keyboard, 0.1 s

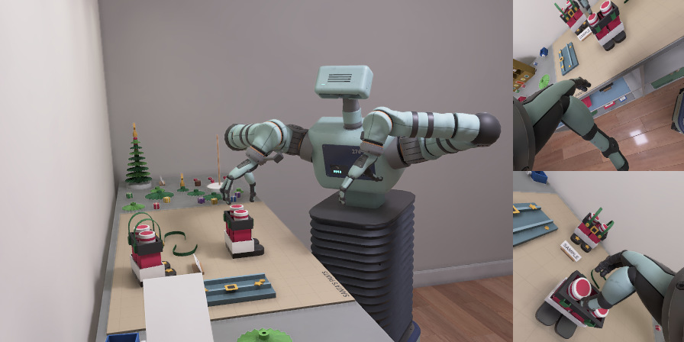R -58 369 1408, -1 100 1, -97 0 -24, 53, tips 12 7 104, 18 72 105, 3 73 105. L 285 364 1413, 25 95 21, 84 -32 44, 81, tips 12 31 89, 18 -110 89, 4 -111 91. Base. Camera 539, -1 20 98, 100 3 0

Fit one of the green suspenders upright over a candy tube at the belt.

R> w1 B 1 2 -0.7
